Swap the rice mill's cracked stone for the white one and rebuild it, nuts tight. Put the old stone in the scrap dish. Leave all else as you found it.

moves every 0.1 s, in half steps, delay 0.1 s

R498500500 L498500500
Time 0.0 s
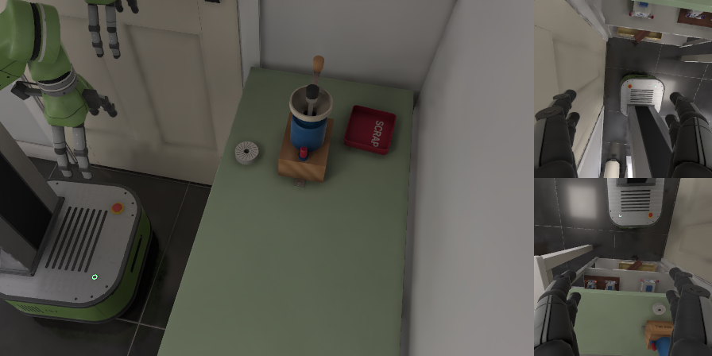C557 R415669383500600500512500599126t518426647i518574647m482574647r482426647e345634371 L415669461500600500488500401126t518574647i518426647m482426647r482574647e343634469

B502500496
B508502484
B516503468
B523505453
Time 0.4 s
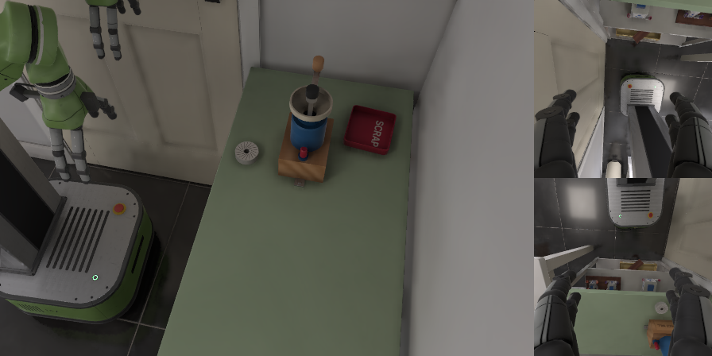C557 R415669381501600500515500599126t518426647i518574647m482574647r482426647e345634371 L417668459500600500485500401126t518574647i518426647m482426647r482574647e346634469

B529505442
R508502498 B534506434
L504500498 B536506431
B536506430
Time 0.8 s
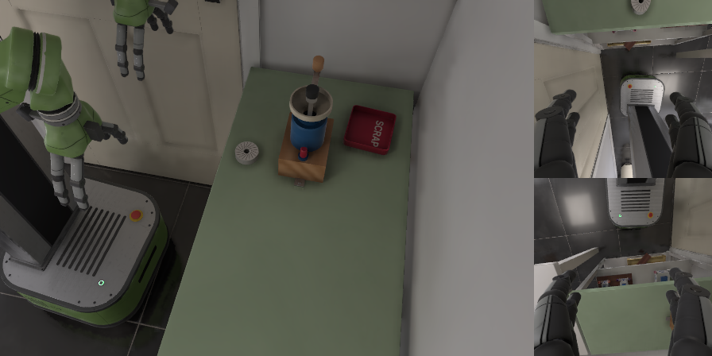C557 R421669366500600500532500595126t518426647i518574647m482574647r482426647e348634369 L436669442500600500468500405126t518574647i518426647m482426647r482574647e365634465

B533505434
B529504441
B523504452
B517503466
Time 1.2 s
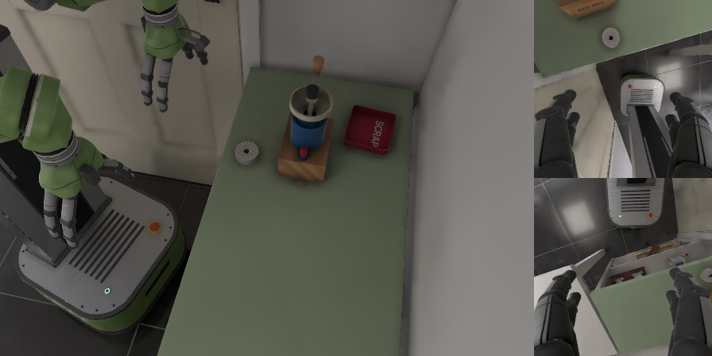C557 R423669349500600500550500587126t518426647i518574647m482574647r482426647e352634365 L453669421500600500450500413126t518574647i518426647m482426647r482574647e388634457

B509502482
hold
hold
hold
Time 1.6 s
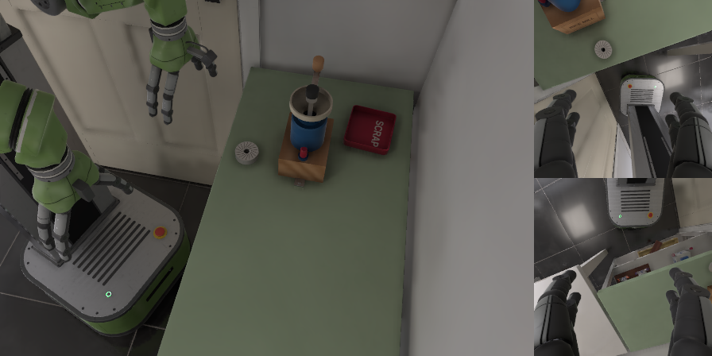C557 R423669344500600500554500584126t518426647i518574647m482574647r482426647e353634364 L456669415500600500446500416126t518574647i518426647m482426647r482574647e394634453

hold
hold
hold
hold
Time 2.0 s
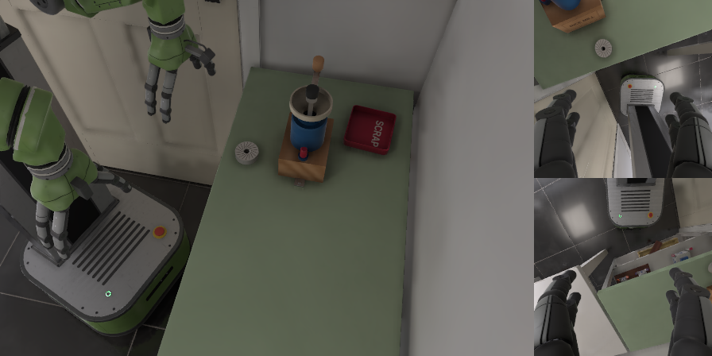C557 R422669345500600500554500584126t518426647i518574647m482574647r482426647e353634364 L455669415500600500446500416126t518574647i518426647m482426647r482574647e395634453

hold
hold
L510500498t500497500i500503500m500503500r500497500
L526502491500498500500t500492500i500509500m500509500r500491500
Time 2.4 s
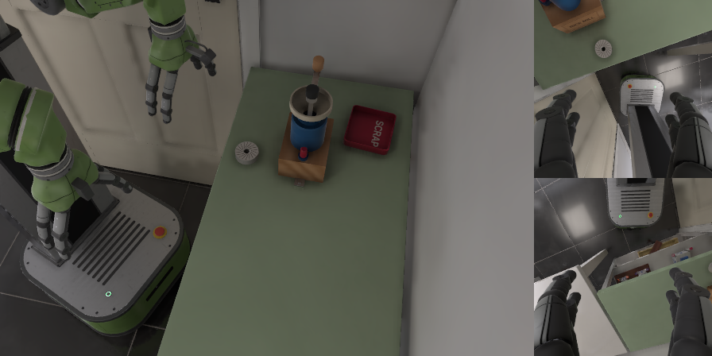C557 R422669345500600500554500584126t518426647i518574647m482574647r482426647e353634364 L456669415500600500446500416126t518574647i518426647m482426647r482574647e395634453

L551502482500494498500t500488500i500512500m500512500r500488500
L569500477500492498500t500490500i500511500m500511500r500489500
L581496476500492500500t500492500i500511500m500511500r500489500
L587492476498492500500t500494500i500511500m500511500r500489500
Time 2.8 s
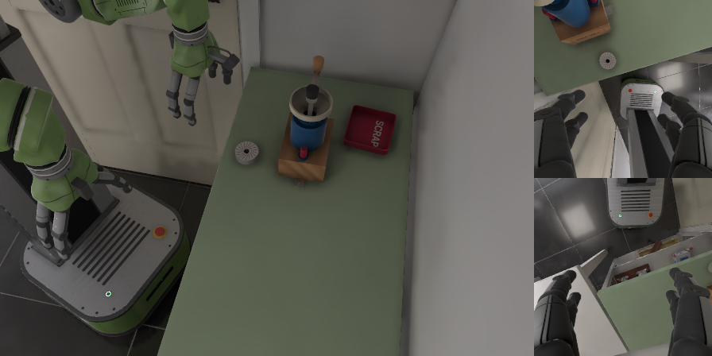C557 R422669344500600500554500584126t518426647i518574647m482574647r482426647e353634364 L468669411500600501450500414105t518561647i518440647m482440647r482560647e403634448

L589486478498494498500t500495500i500511500m500511500r500489500
L587480482500494498500t500494500i500511500m500511500r500489500
L585472488t500493500i500510500m500510500r500490500
L584462494498498496500t500492500i500504500m500504500r500496500
